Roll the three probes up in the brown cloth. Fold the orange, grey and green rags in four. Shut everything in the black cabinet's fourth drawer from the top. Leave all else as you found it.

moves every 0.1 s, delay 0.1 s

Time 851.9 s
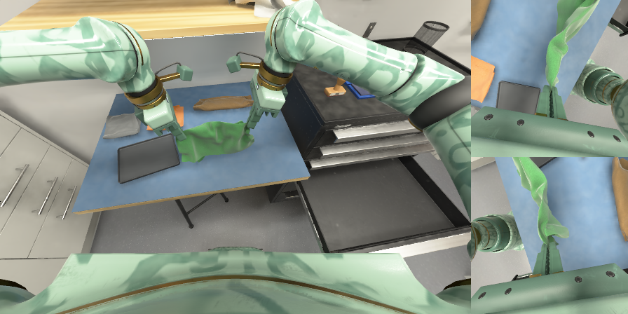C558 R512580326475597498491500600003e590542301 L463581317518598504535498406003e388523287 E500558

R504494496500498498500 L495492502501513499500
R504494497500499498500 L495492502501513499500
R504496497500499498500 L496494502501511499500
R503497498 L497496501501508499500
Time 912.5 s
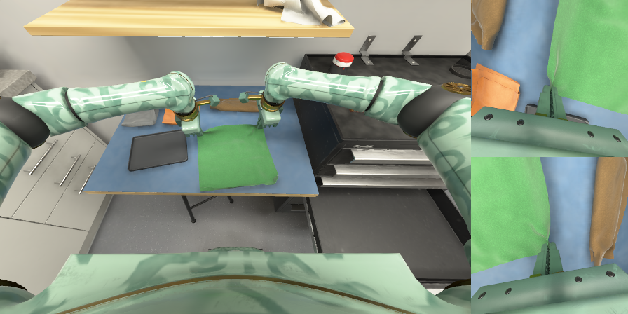C558 R524610353488597521485477596003e588546301 L467610345505597523515522404003e403548297 E500558

R502487490503500501500 L502487489504500501500
R502487488503500501500 L501488488503500501500
R502488486503500500500 L501488487503500501500
R502489486503500500500 L502488487503500500500
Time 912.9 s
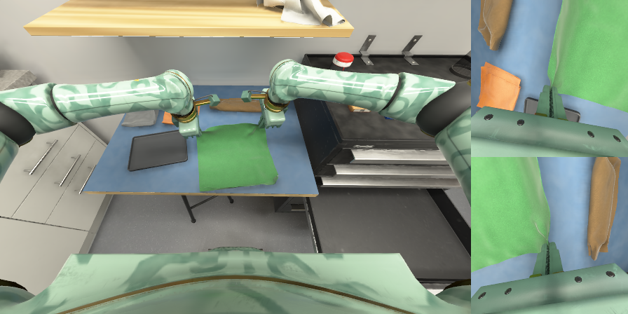C558 R525605349487596526486473595003e593543299 L467605341504596529515528405003e400545296 E500558

R502491486503500501500 L502490486502500500500
R503492486502500501500 L502492486502500501500
R502493485502500500500 L502493485502500501500
R502494484502500500500 L503494485502500500500
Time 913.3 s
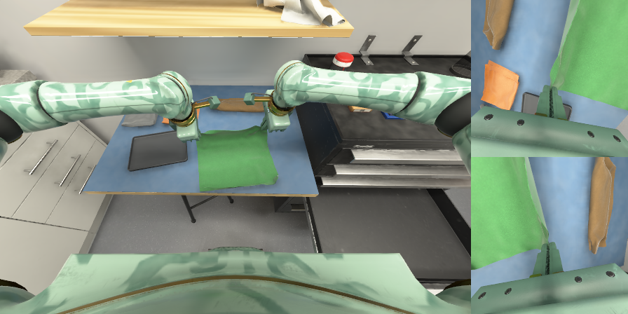C558 R526601343486594530486468594003e598541297 L468601335503595532514532406003e398542295 E500558

R502495483 L503495484502500500500
R503495483501500500500 L502495483502501501500
R503496483502500500500 L502495483
R503497483 L503496483501500500500
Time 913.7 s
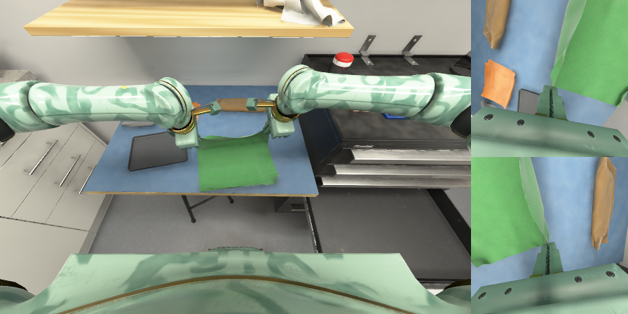C558 R527599336486594532486466593003e602540295 L469599328503594535514535407003e397541294 E500558

R503498483501500500500 L503498484501500500500
R503499483 L502500484501500500500
R503502483 L502502484
R502504483 L502504483
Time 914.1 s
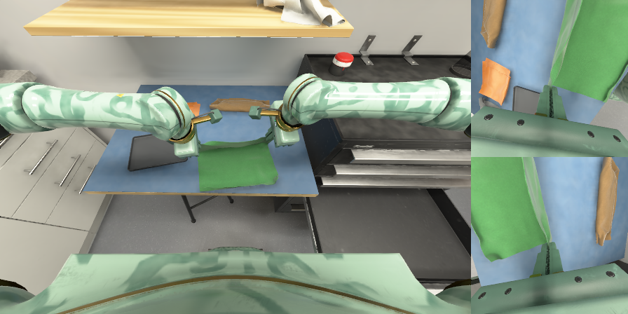C558 R528598329486593534486464592003e605539293 L470598321503593537514536408003e397540295 E500558

R502505484500500500500 L503505483
R503506483 L503506484
R503506483 L503507485
R502507484 L502507485
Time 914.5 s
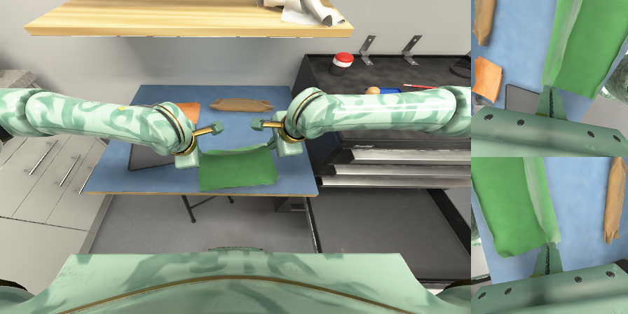C558 R529601322486593534486464592003e607541291 L471601315503593537514536408003e398541295 E500558

R502508485499500500500 L502508485499500500500
R502509485498500500500 L502508486498500500500
R502510485498500500500 L502510486
R502511486498499499500 L502511486498500500500
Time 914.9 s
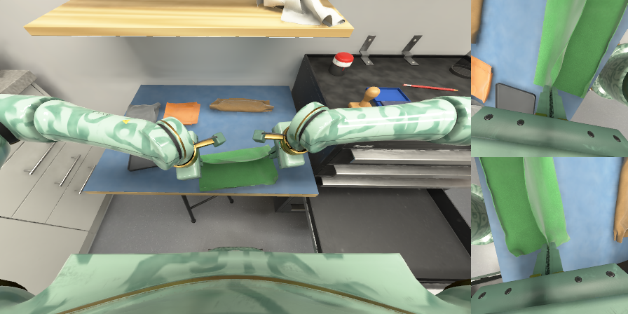C558 R530604315486594533486466593003e608543290 L472604309503594535514534407003e399543295 E500558

R502511486498499499500 L502511487498500500500
R502512487498500500500 L502511488498500500500
R502512487497500500500 L502512487497500499500
R502512488496500500500 L502512488496500499500
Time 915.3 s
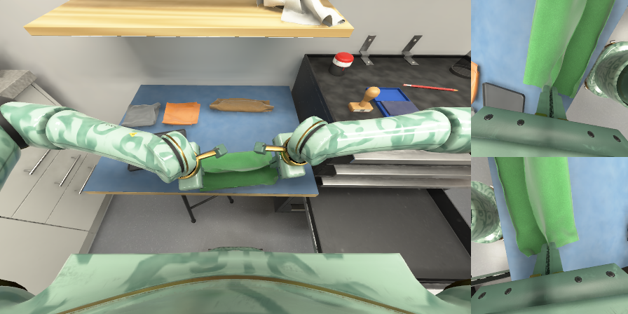C558 R531610310486595530486469594003e609546289 L473609303503595532514532406003e401546296 E500558

R502510490497500499500 L501510491
R502507493498500499500 L501507493498500500500
R501503496 L500504496
R500501498
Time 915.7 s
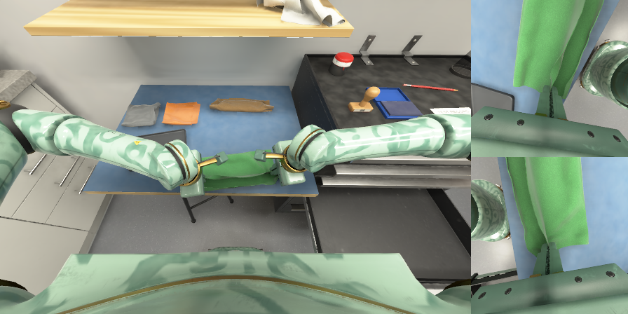C558 R531613306487596526485472595003e609548288 L474613300504596529514528405003e401550295 E500558

hold
hold
R500500499499500500504 L501499499499500500504
R500500498499501499507 L501500498498500501507
R501500498498501498500 L501500497497500501500
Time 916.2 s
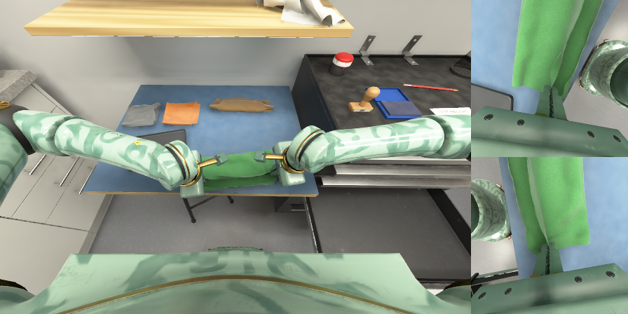C558 R531614306487596525485473595003e609548288 L474614300504596528514527405004e401550295 E500558

R501501497497501497507 L501500496497499501507
R500501496497500497500 L501501495496499501500
R500501496496500498506 L501501495495500500506
R501501496495500499500 L501501496495500500500
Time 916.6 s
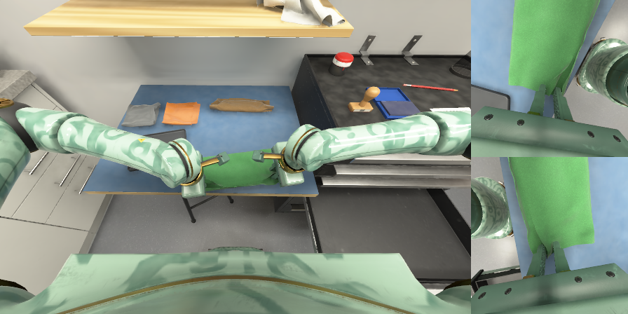C558 R532614305491597522485477596017e607547290 L474614298502597523515523404017e402549296 E500558

R501502496494500499503 L500502496495500499503
R501502496495500499500 L500502496495500499500
R500501497497500499500
L500500498498500500500
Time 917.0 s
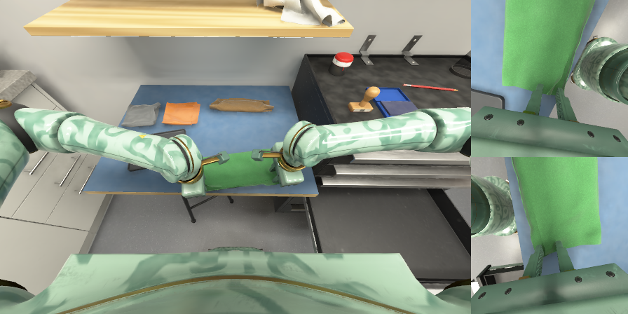C558 R532615303492599514485485598026e607547290 L474615296503599516515515402026e402550296 E500558

R500500499
hold
hold
R500500497499500500500 L501500498
R501500495497500500500 L501501496499500500500
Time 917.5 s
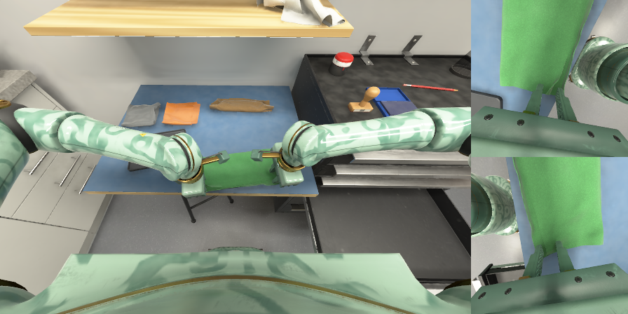C558 R532615303493599513485486598026e606547291 L474615296503599514515514402026e402550296 E500558

R502501493496500500500 L501502493497500500500
R502501492496500499500 L501502491496500500500
R501501490496500499500 L501501490496500499500
R501500489497500500500 L501500490496500499500
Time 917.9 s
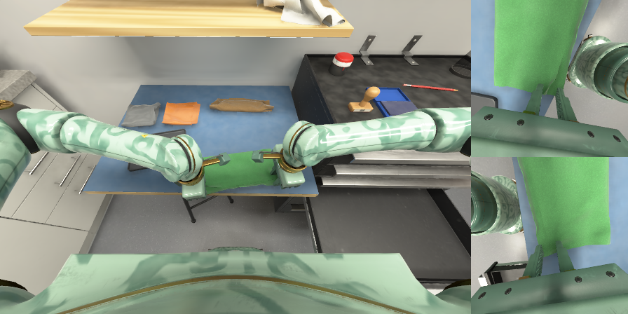C558 R533616300493599508485491598026e607547290 L475616294503599511515510402026e402550296 E500558

R502500488497500500500 L501500489
R502500488 L502500488498501500500
R502500489498500499500 L502500489
R501499491 L502500490498500500500
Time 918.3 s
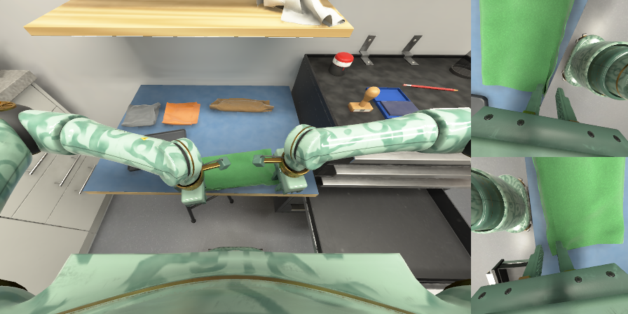C558 R533616296493600505485495599026e607547290 L475616289504600507515506401026e402551296 E500558

R501499494499500500500 L501499493
R501499497499500500500
R500498499 L500497499
R499496499500500500503 L500496500500500500503
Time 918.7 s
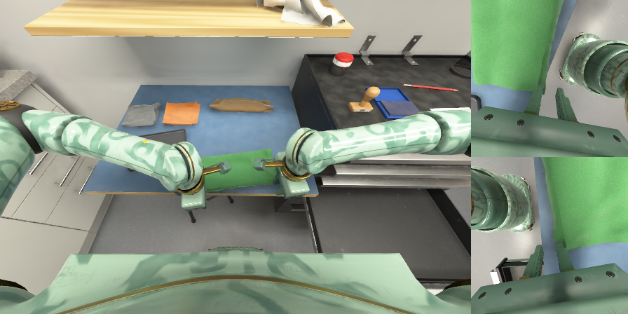C558 R534616293494600503485497599026e608546290 L476616286504600505515504401026e403551296 E500558

R500493499 L500494500
R500492500 L500492500
R500491500 L500490499
R500489499 L500489500
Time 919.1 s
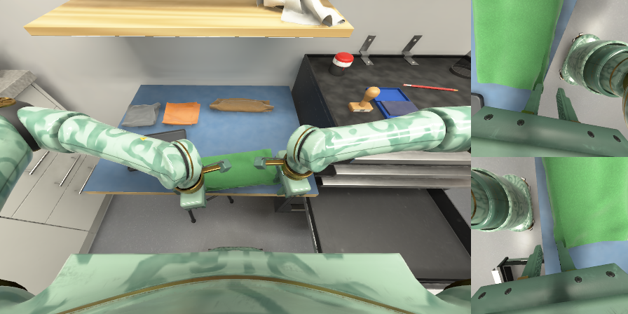C558 R534613293494600503485496599029e608545290 L476614286504600505515504401029e403549297 E500558

R500487500 L500488499
R500487500 L500487499
R500489500 L500489500
R500492499 L500492501
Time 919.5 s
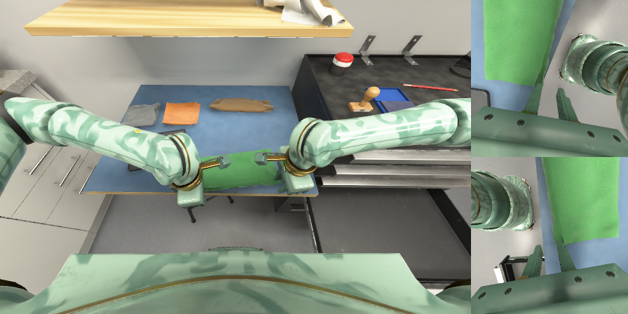C558 R533608293494600503485496599029e608541291 L476609286504600505515504401029e403545298 E500558

L500496500
hold
hold
R501498500499503500500 L501498502499503499500
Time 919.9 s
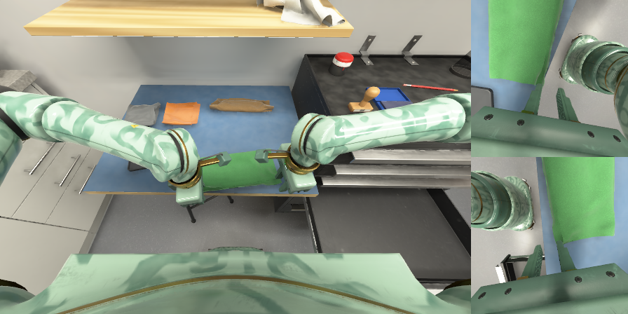C558 R533606293494600503485496599029e608540291 L476607286504600505515504401029e403543298 E500558

R502497500499507500503 L504496504499507499503
R503496501500511500500 L506495507499510499500
R503496502500514500500 L509494510499513499500
R503496502499515501500 L510494511499514498500
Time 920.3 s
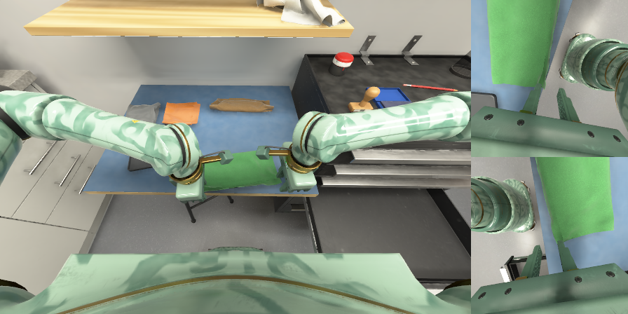C558 R534605293494600502495497600032e609539290 L477605288506600503506503400032e403543298 E500558

R502496502499516501500 L511494511499514498500
R502496502500516500500 L512495511499515498500
R502497502500515500500 L513496512499515498503
R502498503499515500503 L513497512499514498500
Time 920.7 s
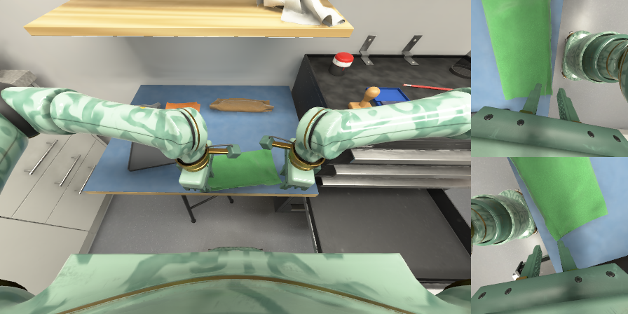C558 R535604294494600503518498598032e609537290 L482603293508600500485501401032e406543299 E500558

R502498503499516501500 L513497511499514498500
R501498503499516501500 L514498512499515498500
R501498502500516500500 L515498512499515498500
R500499503500515500500 L515498513499514499500
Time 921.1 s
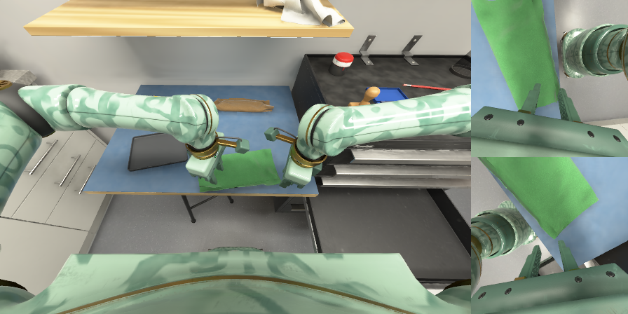C558 R536603296494600503540500592035e610535289 L487602298511599496463500407035e410545301 E500558

R500499503500515500500 L515499513500514499500e515508504
R500499503499515501503 L516500513500515498500
R500500503499515501500 L516500512499515498503
R500501503500515500500 L517500512499515499500
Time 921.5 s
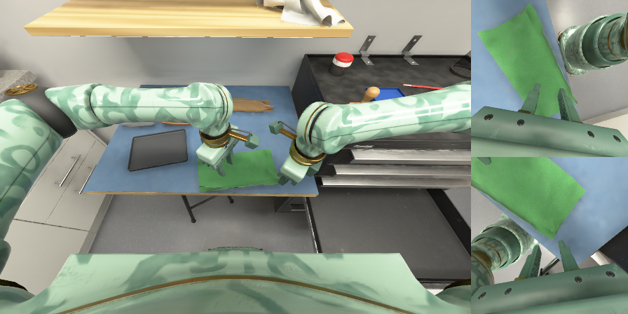C558 R536603297494600504560500580038e610534290 L494602304511599492444499417035e416548303 E500558

R499501504500515500500 L518501513499515500500
R499502504500514500500 L519502514500515500500
R498502504500514500500 L520503514500515499500
R498503503500514501503 L521504514500515499500
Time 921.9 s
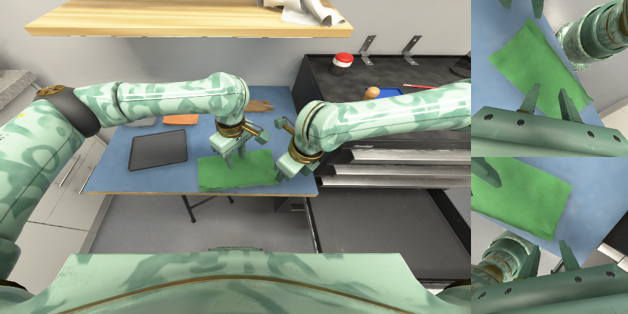C558 R536604299495600505576501565038e609533290 L502603310509599487427498432038e426549305 E500558

R497504504500515501500 L522505514499515499500
R497505504500515500500 L523506515499516500503
R497505504500514500500 L524506515500516500500
R497506504500514501500 L524507515500515499500
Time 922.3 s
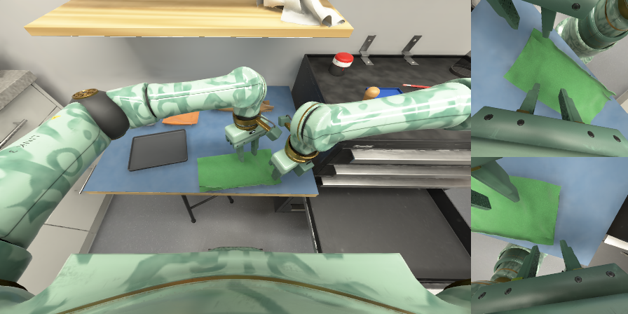C558 R535606301496600506588501547041e607534292 L511605316506598483413497451041e438552305 E500558

R496506504500514501503 L524507515500515499500
R495507505500515500500 L526508516500515499500
R496507505500514500500 L526508517500515499500
R497506504500511500500 L521508513501512500500
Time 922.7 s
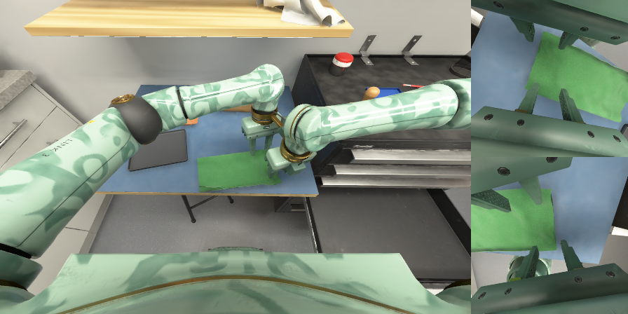C558 R533609303496600506596502527044e604535293 L522608323503598481404497472041e454554303 E500558

R497504503500508500500 L516506509501508500500
L508502505501504499500
hold
L500500500501500500500
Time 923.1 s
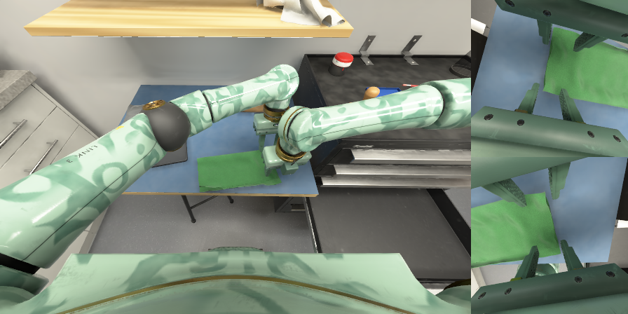C558 R532611304497600506599502515044e602536295 L528610327501598480401498485041e467553300 E500558

hold
hold
R501501499500501501500 L499501499
R501504499 L499503498
